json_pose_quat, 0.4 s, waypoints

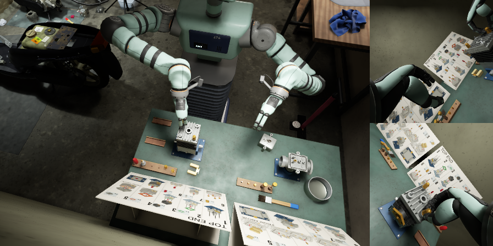R 540 -19 203, -1 0 -100, 98 21 -1, 4, tips 11 30 104, 20 49 105, 5 46 105. L 508 259 242, 41 -13 -90, -86 26 -43, 37, tips 12 -14 105, 17 -64 105, 4 -64 106. Base. Camera 933 93 969, -45 -12 -89, -24 97 -1
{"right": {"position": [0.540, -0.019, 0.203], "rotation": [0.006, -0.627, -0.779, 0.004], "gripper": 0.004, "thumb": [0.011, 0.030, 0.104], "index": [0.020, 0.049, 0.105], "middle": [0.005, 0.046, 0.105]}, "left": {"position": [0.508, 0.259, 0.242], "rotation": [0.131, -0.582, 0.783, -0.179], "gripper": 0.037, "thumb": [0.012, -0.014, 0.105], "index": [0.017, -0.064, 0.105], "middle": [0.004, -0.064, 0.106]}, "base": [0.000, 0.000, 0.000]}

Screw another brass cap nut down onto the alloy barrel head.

{"right": {"position": [0.541, -0.018, 0.205], "rotation": [0.001, -0.903, -0.430, 0.004], "gripper": 0.000, "thumb": [0.013, 0.039, 0.102], "index": [0.019, 0.045, 0.103], "middle": [0.005, 0.042, 0.104]}, "left": {"position": [0.508, 0.260, 0.242], "gripper": 0.038, "thumb": [0.012, -0.013, 0.105], "index": [0.017, -0.063, 0.105], "middle": [0.004, -0.063, 0.105]}, "base": [0.000, -0.001, 0.000]}
